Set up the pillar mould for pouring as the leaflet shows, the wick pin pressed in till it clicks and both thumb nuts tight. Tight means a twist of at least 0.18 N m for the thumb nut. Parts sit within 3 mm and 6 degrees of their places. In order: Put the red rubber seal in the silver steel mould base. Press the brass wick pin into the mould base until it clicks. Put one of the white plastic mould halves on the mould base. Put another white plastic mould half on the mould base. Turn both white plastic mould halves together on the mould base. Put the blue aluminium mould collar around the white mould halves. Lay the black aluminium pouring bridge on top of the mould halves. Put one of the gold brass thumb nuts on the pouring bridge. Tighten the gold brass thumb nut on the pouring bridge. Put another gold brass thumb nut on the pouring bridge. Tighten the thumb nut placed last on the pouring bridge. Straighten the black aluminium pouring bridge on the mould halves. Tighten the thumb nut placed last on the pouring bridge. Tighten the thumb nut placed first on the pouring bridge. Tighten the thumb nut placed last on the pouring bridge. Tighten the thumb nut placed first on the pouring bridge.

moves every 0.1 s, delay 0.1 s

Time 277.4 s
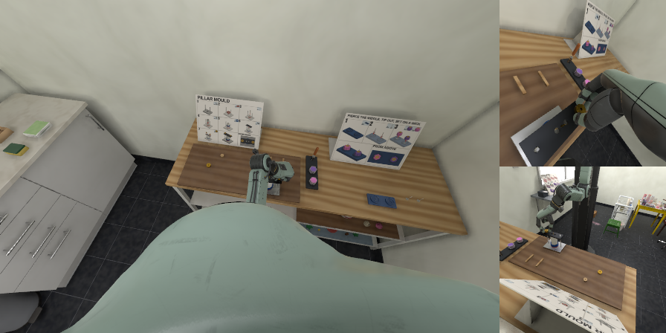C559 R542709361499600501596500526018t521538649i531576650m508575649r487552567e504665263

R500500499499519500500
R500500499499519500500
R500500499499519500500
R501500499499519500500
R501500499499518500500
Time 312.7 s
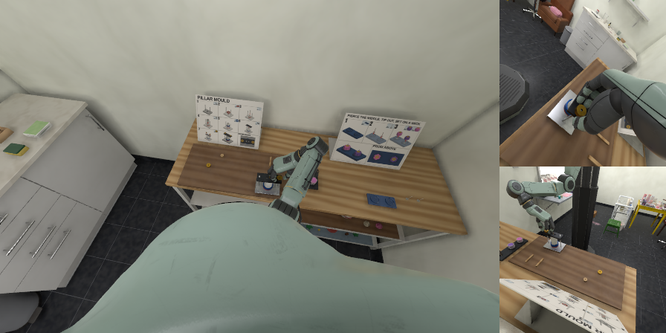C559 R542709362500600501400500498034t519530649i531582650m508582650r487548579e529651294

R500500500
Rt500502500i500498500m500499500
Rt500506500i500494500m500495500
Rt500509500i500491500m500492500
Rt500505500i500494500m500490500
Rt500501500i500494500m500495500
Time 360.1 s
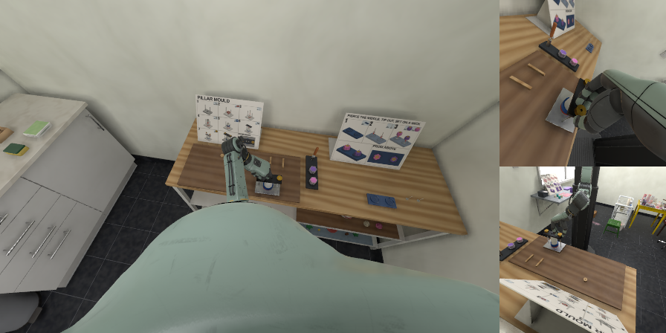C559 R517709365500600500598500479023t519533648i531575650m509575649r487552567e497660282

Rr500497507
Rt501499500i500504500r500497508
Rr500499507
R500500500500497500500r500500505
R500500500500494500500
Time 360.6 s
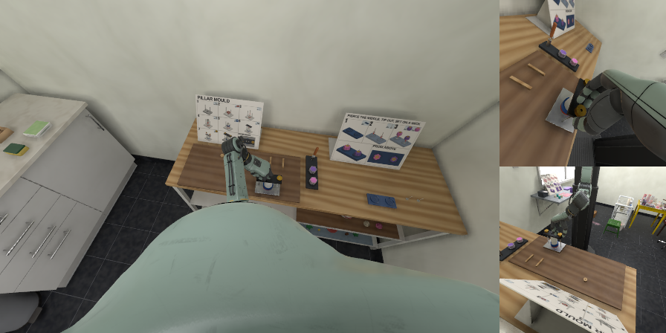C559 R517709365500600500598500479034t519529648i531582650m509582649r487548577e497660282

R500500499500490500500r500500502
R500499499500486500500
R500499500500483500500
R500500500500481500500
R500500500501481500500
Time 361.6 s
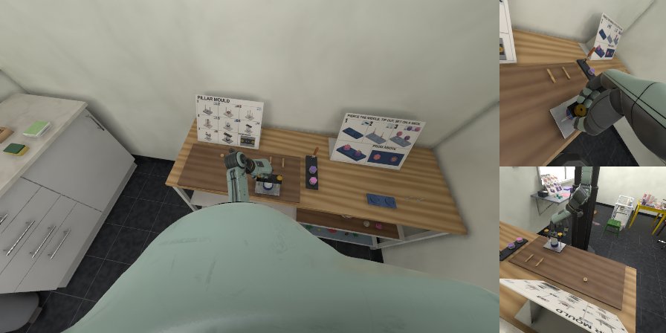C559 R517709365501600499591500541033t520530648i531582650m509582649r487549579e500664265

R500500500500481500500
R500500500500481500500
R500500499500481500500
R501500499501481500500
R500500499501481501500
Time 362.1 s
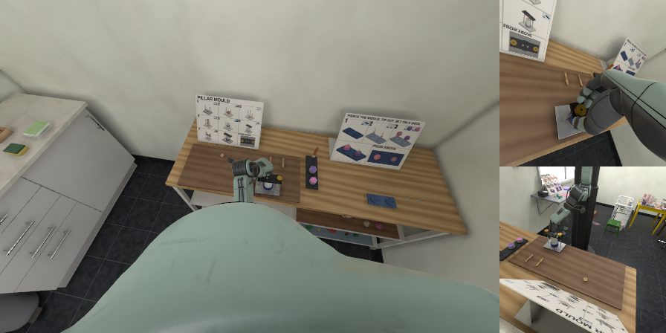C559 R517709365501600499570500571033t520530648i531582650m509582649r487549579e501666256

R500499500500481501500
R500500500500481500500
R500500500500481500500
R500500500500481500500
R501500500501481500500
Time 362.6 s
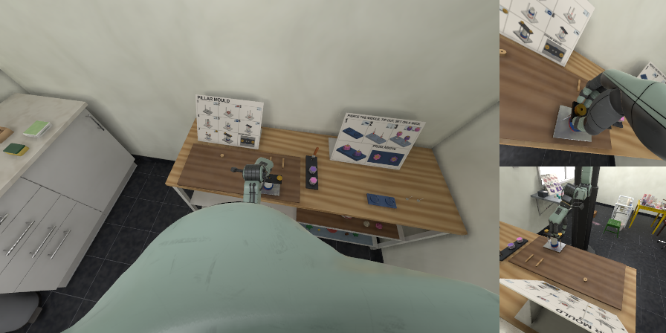C559 R517709365501600499539500592033t520530648i531582650m509582649r487549579e502666251

R501500499501481500500
R501499499500481501500
R501499500500481501500
R500500500500481500500
R500501499500481500500
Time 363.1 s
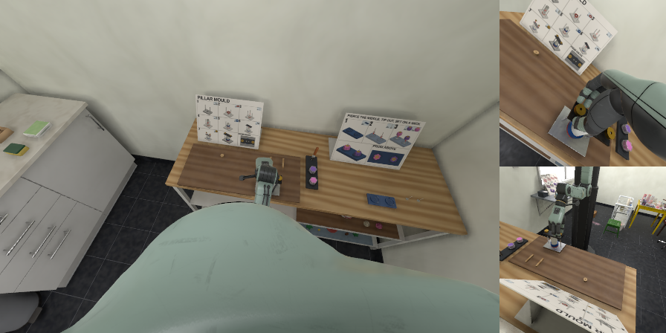C559 R517709365501600500503500600033t520530648i531582650m509582649r487549579e502666251

R501500500500481500500
R501500500500481500500
R500500500499481500500
R500500500499481500500
R501499501500481500500
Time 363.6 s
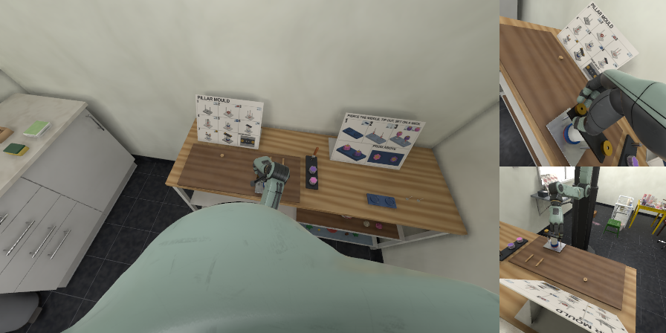C559 R517709365501600500467500594033t520530648i531582650m509582649r487549579e504666256

R500500500500481501500
R500499500499481501500
R501500500499481500500
R501500501499481500500
R500500501500481500500
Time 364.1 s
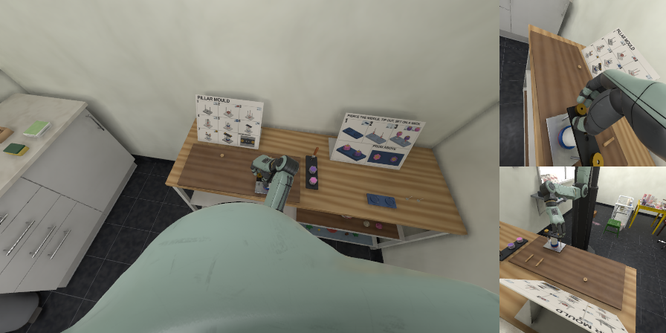C559 R517709365501600500435500576033t520530648i531582650m509582649r487549579e509664265

R500500501500481500500
R500500500499481500500
R500499500499481500500
R500499500500481500500
R500500500500481500500
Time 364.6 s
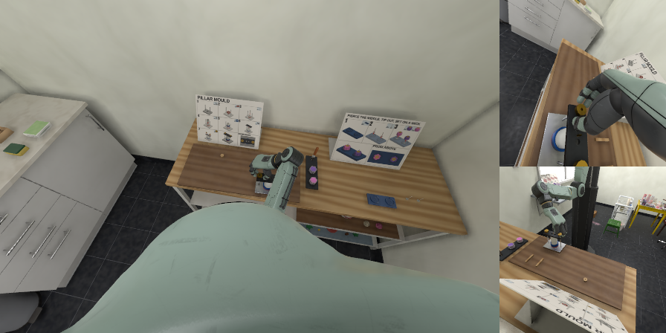C559 R517709365501600501411501547033t520530648i531582650m509582649r487549579e513661275

R500500500499481500500
R500499501499481500500
R500500501499481500500
R500500500499481500500
R500499500500483500500
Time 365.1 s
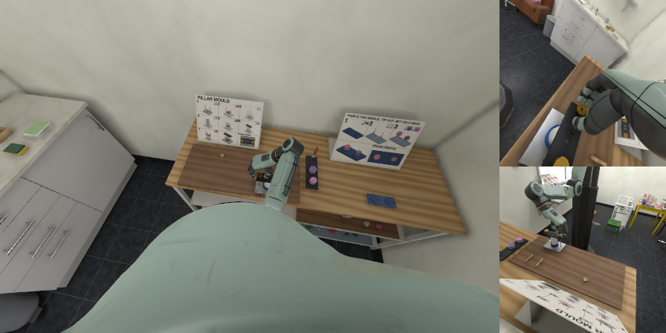C559 R517709365501600501401501511033t520530648i531582650m509582649r487549579e517657286

R500499500500485500500
R500500500499488500500
R500499500499492500500
hold
hold
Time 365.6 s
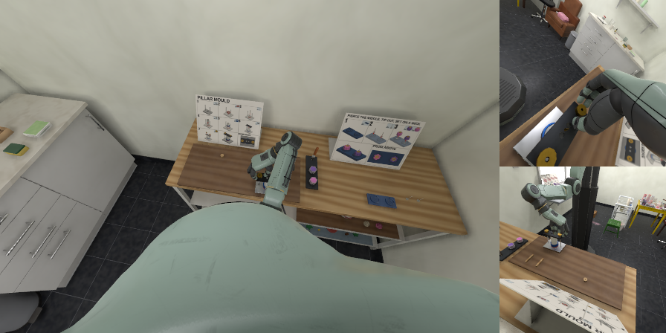C559 R517708365501600500401501488033t520530648i531582650m509582649r487549579e518654293

R500500500500500500500
hold
Rt500501500i500499500m500499500
Rt500504500i500495500m500496500
Rt500508500i500492500m500492500
Rt500510500i500490500m500490500
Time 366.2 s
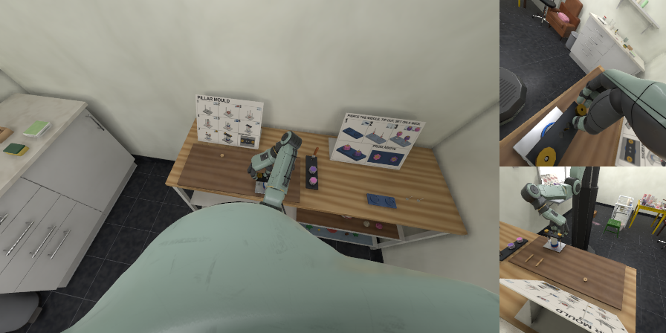C559 R517708365501600500401501488028t520532648i531579650m509580649r487549579e518654293

Rt500500499i499501500m499500500
Rt500502499i499501499m499500499r500500498
Rt501508497i499499498m499498497r500500496
Ri499496499m500496498
Rt501509498i499494499m500494498r500500497
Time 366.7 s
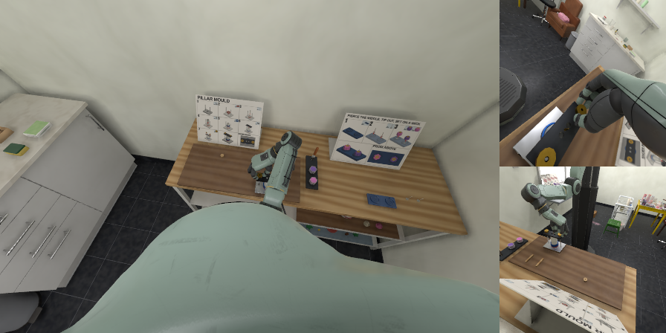C559 R517708365501600500401501488021t520537647i531577649m508578649r487549577e518654293

R499500500500503500500r500500497
R500500501500506500500t500504499i500496499m500496499r500500497
R500500501500510500500i500498499r500500497
R500500501501514500500r500501497
R501500500501517500500t500506499i499497499m500496499r500501497
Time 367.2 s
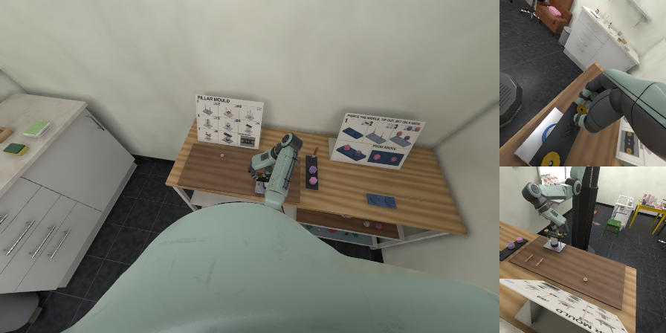C559 R517708365501600500400501500021t520537648i531576649m508578649r487549572e518655291

R501500500500518500500t500505499m500497499r500501497
R500501500500519500500t500506499i499496499m500496499r500501498
R500501500501519500500t501507498i499495499m500495498r500501498
R500501500501519500500t501509498r500502499
R501501500500519500500
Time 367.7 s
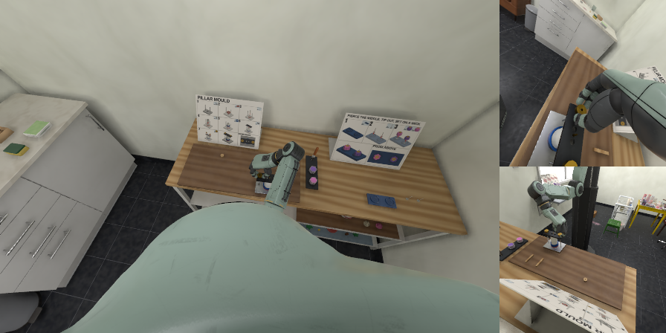C559 R517709365501600500406500534020t520537648i531576649m508577649r487551568e516659281

R501501500500519500500
R501501500500518500500t500508498
R501501500500518500500
R500501500501519500500
R500501500501519499500
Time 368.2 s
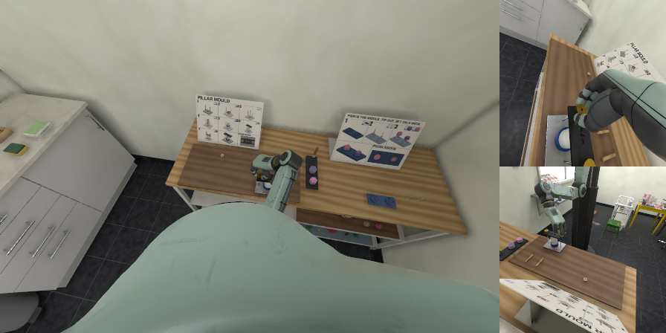C559 R517709365500600500424500565020t520538648i531576650m508578649r487552568e512663272

R501501500500519499500
R501501501500519500500
R500501501500518500500
R500501501500518500500
R501501500501519500500
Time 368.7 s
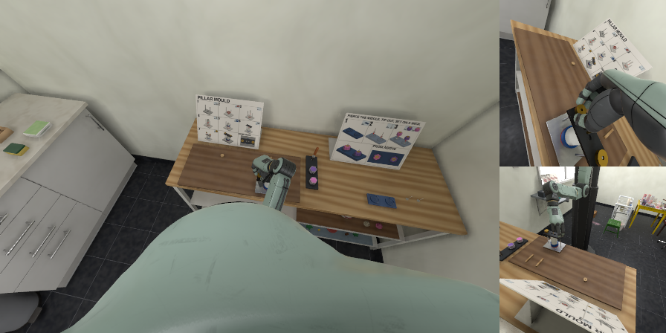C559 R517709365500600499452501588020t520538648i531576650m508577649r487552568e507665262

R500501500501519499500
R500501501500518499500
R501501501500518500500
R501501500500519500500
R501501500500519499500
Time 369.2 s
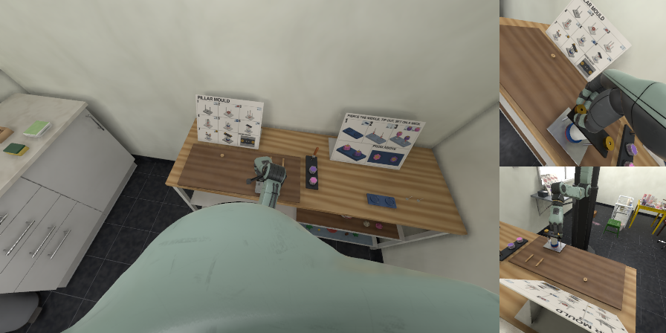C559 R517709365500600500487500599020t519537648i531576650m508577649r487552568e504666255

R501501500500519499500
R501501500500519500500
R501501500500518500500
R501501500500518499500
R501500500500519499500
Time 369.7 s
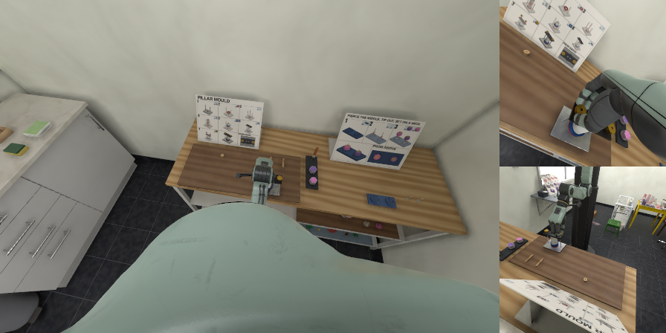C559 R517709365500600500523500597020t519537648i531576650m508576649r487552568e502666251

R501500500500519500500
R501501500500519500500t502510497i499493498m500496499
R501501500500519500500
R501501500499518500500
R501501500499518499500
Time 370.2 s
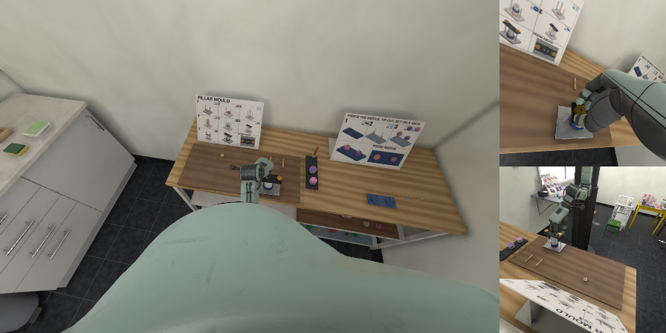C559 R517709365500600501556499583019t520537648i531575650m508575649r487552568e502666251

R500500500499519499500
R500500500499519500500
R501501500499519500500
R500500500499519500500
R500500500499519500500t501512497i499495499m500498500
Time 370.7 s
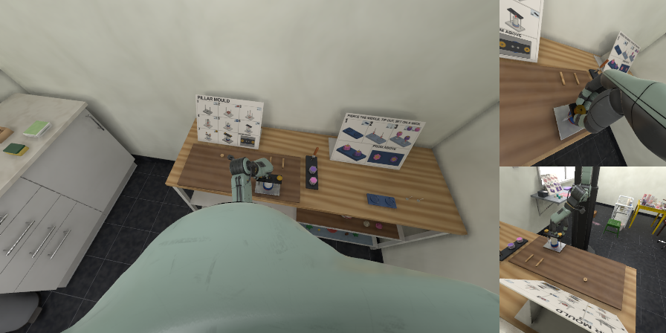C559 R517709365500600500582500558019t520537648i531575649m508575649r487552568e501665258

R500501500500518500500
R500501500500518500500
R501500500499519500500
R501500500499519500500
R501501500499519500500
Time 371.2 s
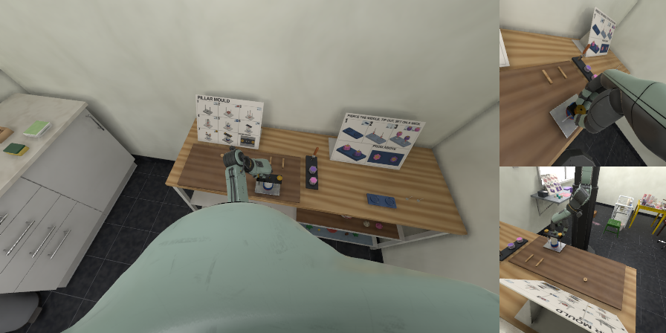C559 R517708365500600501597499525019t519537648i531575650m508576650r487552568e499664268

R501501500499519500500
R501500499499518500500t504512497
R501500499499518500500
R501500500499517501500
R501500500499515501500
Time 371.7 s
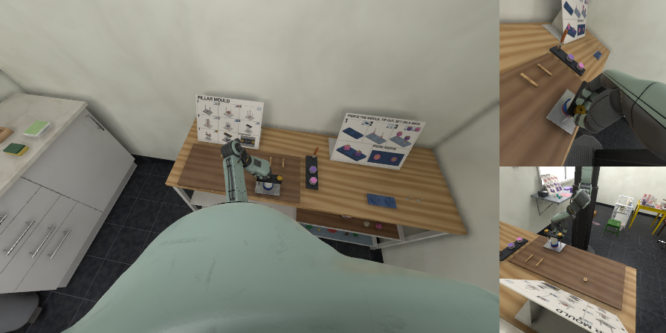C559 R517708365501600500599499490019t520537648i531575650m508575650r487552568e497661278

R501500500500512500500
R501500500500508500500
hold
R501500500499501501500
hold
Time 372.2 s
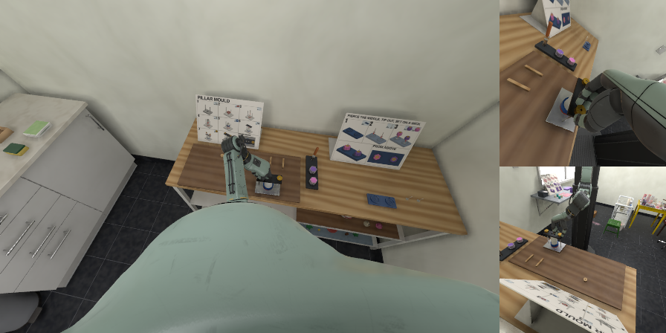C559 R517708365501600500597499474019t520537648i531575650m508575650r487552568e497659284

hold
Rt501506499i499497499m500499500
Rt500501500i500500501m500499500
Rt500499500i500501500m500501500
hold
R500501500t501500500i500501500m500502500
Rt501500500i500502500m500502500
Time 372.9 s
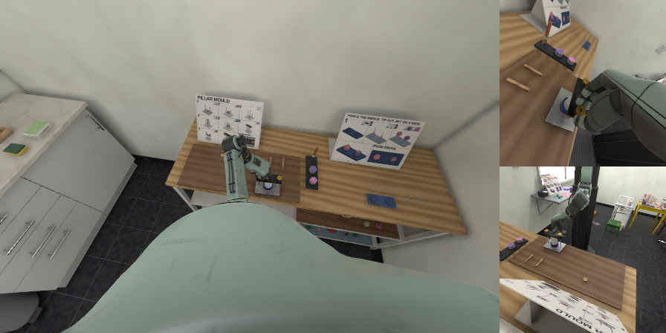C559 R517708365500600500596500474023t519534648i531576650m508576650r487552568e497659284

Rt501497500i500504500m500504500
Rt500496500
Ri500503500m500503500r500499501
Rt500499500i500502500m500502500r500498505
R500500500500498500500i500502500r500499506
R500500500500496500500r500499506
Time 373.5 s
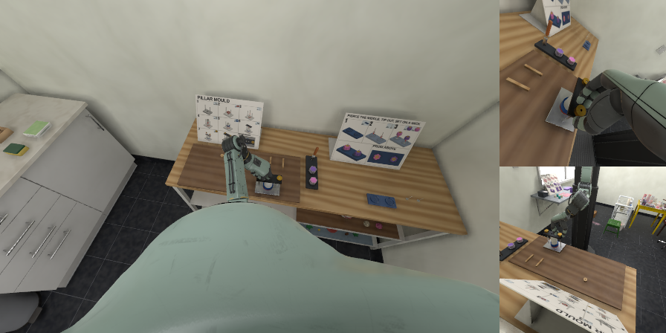C559 R517709365500600500597500474031t520530648i531581650m509581650r487551569e497659284

R500500499500492500500r500499506
R500500500500488500500r500498505
R500500500500485500500t500499500r500499504
R500500500501482500500
R500500499501481500500
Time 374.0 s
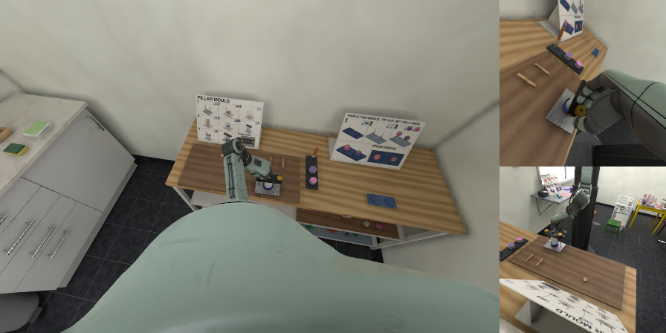C559 R517709365500600499600500492032t520531648i531582650m509582650r487548579e497661279

R500500499500481500500
R500500499500481500500
R500500500500481500500
R500500500501482500500
R500500499501482500500
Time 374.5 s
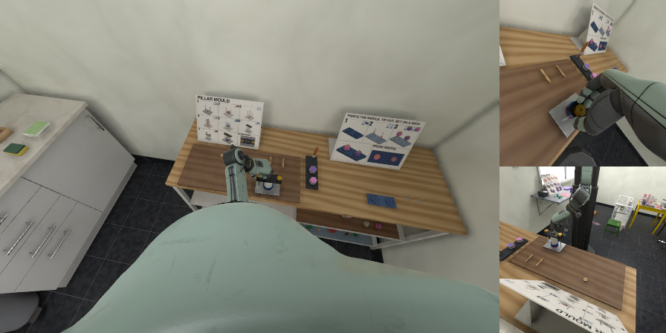C559 R517709365500600499596500529033t520530648i531582650m509582650r487549580e499664268

R500500499500481500500
R500500500500481500500
R500500500501481500500
R500500500501481500500
R501500500500482500500
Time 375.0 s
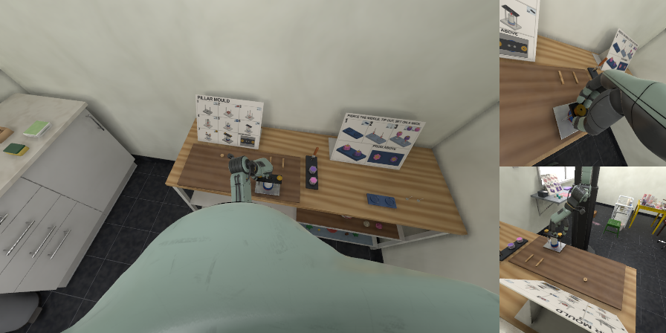C559 R517709365501600499579500561033t520530648i531582650m509582650r487549580e501665258

R500500499500482500500
R500500499501481500500
R500500499501481500500
R500500500500481501500
R501500500500481501500
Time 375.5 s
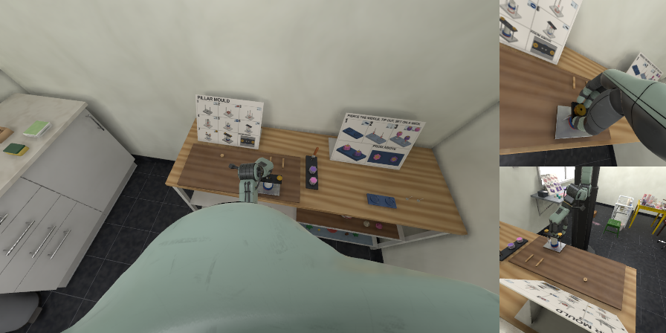C559 R517709365501600500552500585033t520530648i531582650m509582650r487549580e502666252

R501500500500482500500
R500500499500482500500
R500500499500481500500
R501500500500481500500
R501501500500481500500
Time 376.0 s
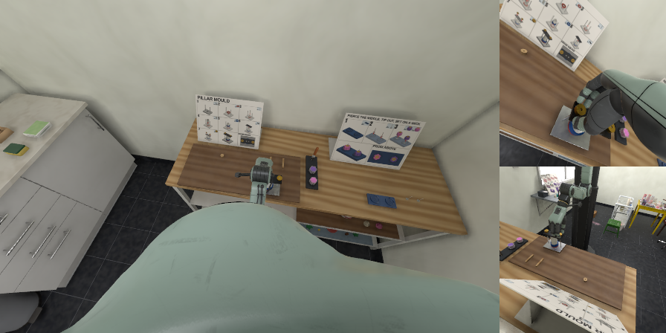C559 R517709365501600500518500598033t520530648i531582650m509582650r487549580e502666250

R500501500500482501500
R500500500500482501500
R501499500500481500500
R501500500500481500500
R500500500500481500500
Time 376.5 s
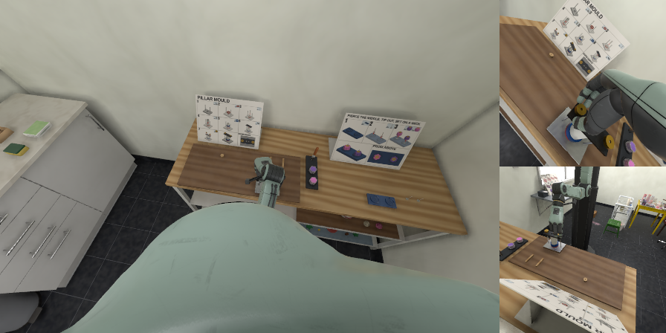C559 R517709365501600500482500598033t520530648i531582650m509582650r487549580e504666254

R500500500500481500500
R500500500499482500500
R501500500499482500500
R501500501500481501500
R501500501500481501500
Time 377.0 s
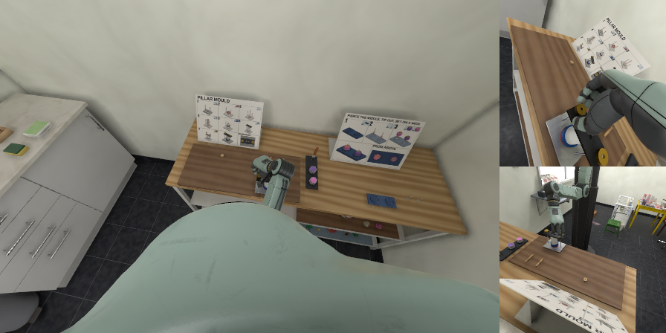C559 R517709365501600500448500586033t520530648i531582650m508582650r487549580e507665261

R500500500499481500500
R500500500499481500500
R500500501499482500500
R500499501500482500500
R500499500500481500500
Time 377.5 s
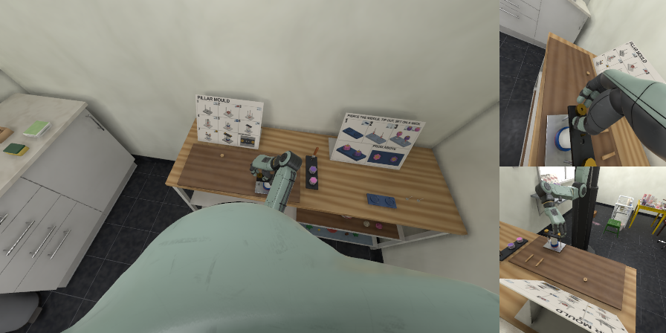C559 R517709365501600500421500561033t520530648i531582650m509582650r487549580e512663271

R501499500499481500500
R501500500499482500500
R500500500499482500500
R500500500500481500500
R500499501500481500500
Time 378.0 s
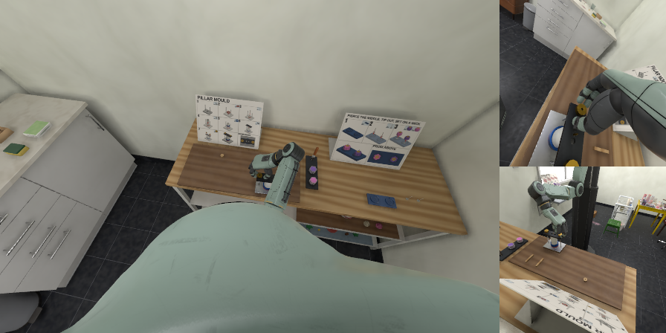C559 R517709365501600500404501529033t520530648i531582650m508582650r487549580e515659281

R499499500499481500500
R499500500499482500500
R500500500500484500500
R500500500500487500500
R500499500499491500500
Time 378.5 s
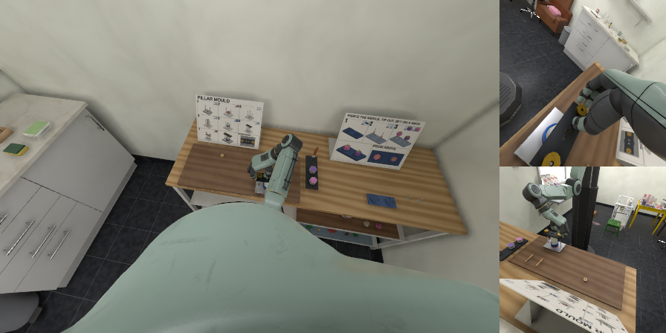C559 R517709365501600501400501494033t520530648i531582650m508582650r487549580e518655291

R500499500499494500500
hold
R500501500
hold
hold
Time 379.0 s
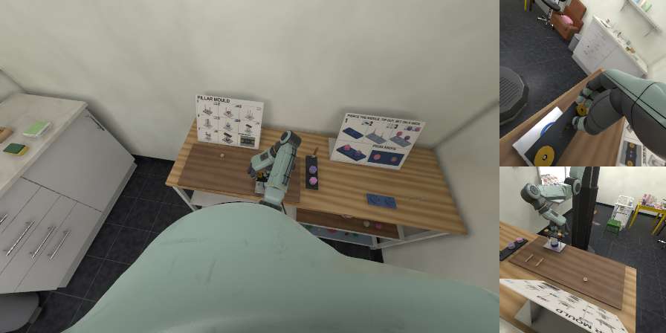C559 R517709365500600500401500484033t520530648i531582650m508582650r487549580e518653294

Rt500503500i500496500m500497500
Rt500506500i500493500m500493500
Rt500509500i500490500m500490500
Rt500509500i500494500m500498500
Rt500499500i500499499m500501499
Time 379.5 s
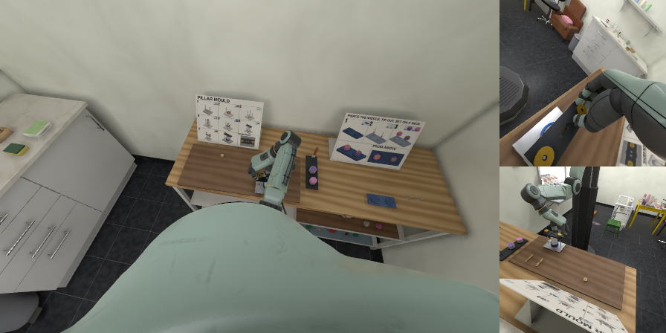C559 R517709365500600500401500484021t520536649i531575651m509577651r487549580e518653294

R501500500t500502499i499497499m499496498
Rt501507498i499495499m499493498r500500496
Ri499495499
R500500500500502500500t501508498i499494498
R501500500500504500500t501509497m500494498r500500497
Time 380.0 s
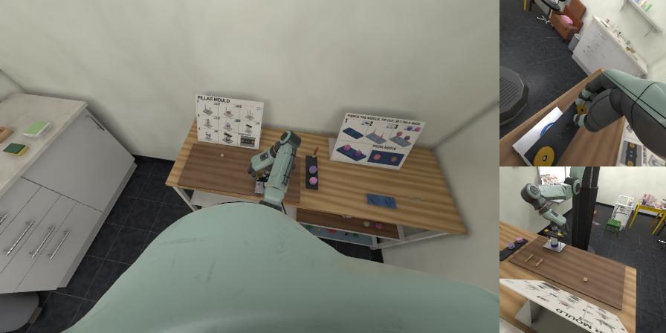C559 R517709365500600500401500485020t520536648i531574650m508576650r487549576e518653294

R501500500500508500500t501508498r500500497
R500500500501512500500t501507498i499495499r500500497
R500500500501516500500t501508498r500501497
R501500500500518500500t501510497i499494498r500501497
R501500500500519500500t501509498i499495498r500501497
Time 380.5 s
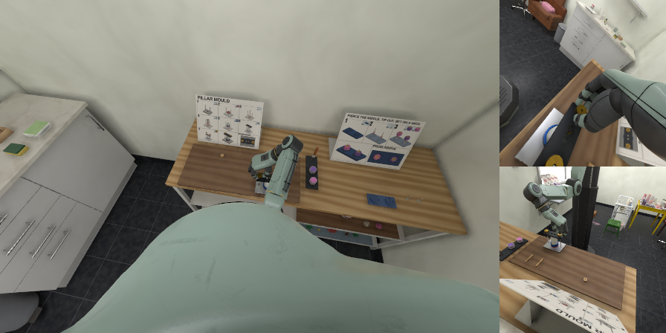C559 R517709365500600500400500506019t520537648i531574650m508576650r487549571e517656289

R501500500500519500500t501509498i499494498m500493498r500501497
R501500500501519500500t501510497
R501500500501519500500m500493497r500501498
R501500499500519500500
R501501500500519500500
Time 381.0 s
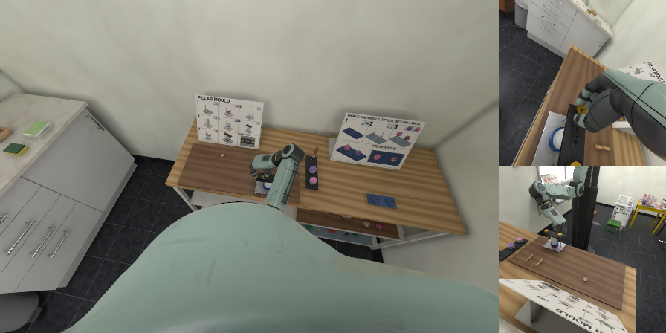C559 R517709365500600500409500541019t520537648i531574650m508576650r487551567e515660279

R501500500500519499500
R501500499501519499500
R501500499501519500500
R501500500500520500500
R501500500500520500500
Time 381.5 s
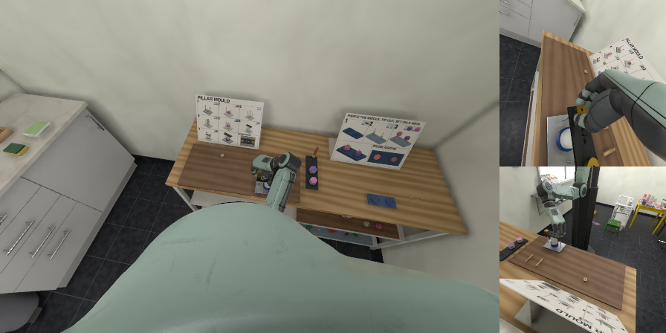C559 R517709365500600500430500571019t520537648i531574650m508576650r487551567e511663269

R501500500500519499500
R501500500500519499500
R501500499501519499500
R501500499501519500500
R501500500500519500500
